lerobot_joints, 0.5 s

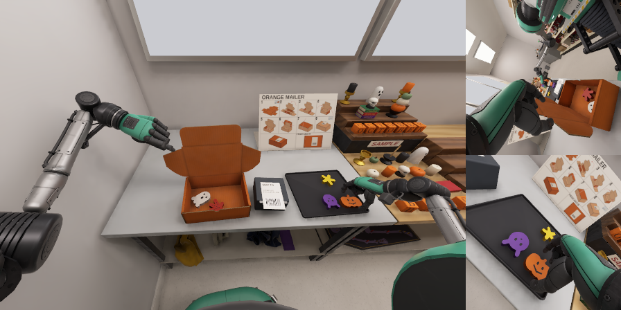R joints -16 37 35 94 62 -66 -37, 363 -538 840, -2 0 -100, 99 15 -2, 45, tips 15 6 125, 15 87 126, 6 44 74, -10 41 66, -22 39 59. L joints 55 25 -21 65 101 -107 -105, 521 136 1054, 14 -55 -82, 63 69 -36, 24, tips 15 -19 124, 15 -74 126, 6 -44 75, -10 -40 66, -21 -39 59. Torso joints 320. Base. Head -9 40. Camera 108 -13 1382, 72 -12 -68, -16 -99 1
{"right_j1.pos": -16.4, "right_j2.pos": 37.3, "right_j3.pos": 35.2, "right_j4.pos": 93.8, "right_j5.pos": 62.1, "right_j6.pos": -66.1, "right_j7.pos": -36.7, "right_grip.pos": 46, "right_thumb_x.pos": 15.4, "right_thumb_y.pos": 5.9, "right_thumb_z.pos": 124.6, "right_index_x.pos": 15.1, "right_index_y.pos": 87.4, "right_index_z.pos": 125.7, "right_middle_x.pos": 6.4, "right_middle_y.pos": 43.6, "right_middle_z.pos": 74.3, "right_ring_x.pos": -9.8, "right_ring_y.pos": 40.7, "right_ring_z.pos": 65.7, "right_little_x.pos": -21.7, "right_little_y.pos": 39.3, "right_little_z.pos": 59.3, "left_j1.pos": 54.7, "left_j2.pos": 24.6, "left_j3.pos": -21.0, "left_j4.pos": 65.1, "left_j5.pos": 101.4, "left_j6.pos": -107.3, "left_j7.pos": -105.4, "left_grip.pos": 26, "left_thumb_x.pos": 15.0, "left_thumb_y.pos": -19.3, "left_thumb_z.pos": 124.3, "left_index_x.pos": 15.4, "left_index_y.pos": -73.9, "left_index_z.pos": 125.6, "left_middle_x.pos": 6.1, "left_middle_y.pos": -43.6, "left_middle_z.pos": 74.6, "left_ring_x.pos": -9.8, "left_ring_y.pos": -40.2, "left_ring_z.pos": 65.8, "left_little_x.pos": -21.4, "left_little_y.pos": -38.8, "left_little_z.pos": 59.1, "t1.pos": 319.6, "forward.pos": 0.0, "left.pos": 0.0, "turn_left.pos": 0.0, "pan.pos": -9.0, "tilt.pos": 39.8}

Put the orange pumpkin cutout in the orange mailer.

{"right_j1.pos": -15.5, "right_j2.pos": 36.9, "right_j3.pos": 33.9, "right_j4.pos": 92.3, "right_j5.pos": 61.7, "right_j6.pos": -64.8, "right_j7.pos": -37.5, "right_grip.pos": 40, "right_thumb_x.pos": 14.9, "right_thumb_y.pos": 9.3, "right_thumb_z.pos": 124.7, "right_index_x.pos": 15.1, "right_index_y.pos": 84.2, "right_index_z.pos": 125.7, "right_middle_x.pos": 6.4, "right_middle_y.pos": 44.0, "right_middle_z.pos": 74.3, "right_ring_x.pos": -9.8, "right_ring_y.pos": 40.1, "right_ring_z.pos": 66.0, "right_little_x.pos": -21.5, "right_little_y.pos": 39.3, "right_little_z.pos": 59.4, "left_j1.pos": 54.6, "left_j2.pos": 24.6, "left_j3.pos": -21.0, "left_j4.pos": 65.1, "left_j5.pos": 101.4, "left_j6.pos": -107.3, "left_j7.pos": -105.4, "left_grip.pos": 26, "left_thumb_x.pos": 14.9, "left_thumb_y.pos": -18.9, "left_thumb_z.pos": 124.3, "left_index_x.pos": 15.3, "left_index_y.pos": -74.0, "left_index_z.pos": 125.6, "left_middle_x.pos": 6.0, "left_middle_y.pos": -43.8, "left_middle_z.pos": 75.0, "left_ring_x.pos": -9.9, "left_ring_y.pos": -41.0, "left_ring_z.pos": 66.2, "left_little_x.pos": -21.2, "left_little_y.pos": -38.9, "left_little_z.pos": 59.1, "t1.pos": 319.6, "forward.pos": 0.1, "left.pos": 0.0, "turn_left.pos": 0.0, "pan.pos": -8.9, "tilt.pos": 39.7}
